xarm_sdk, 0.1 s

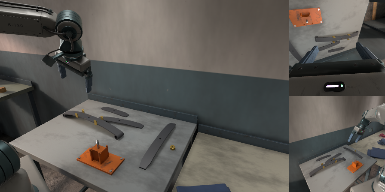R 372 95 349, 11 43 -90, -36 86 37, 110. Base. Camera 111 -562 575, 62 67 -41, 72 -69 -3
arm.set_servo_cartesian([371.9, 95.3, 349.2, 157.8, 14.5, -163.2])
arm.set_gripper_position(850)
base.move(0.0, 0.0, 0.0)

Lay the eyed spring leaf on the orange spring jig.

arm.set_servo_cartesian([380.1, 106.9, 363.5, 148.1, 10.4, -174.4])
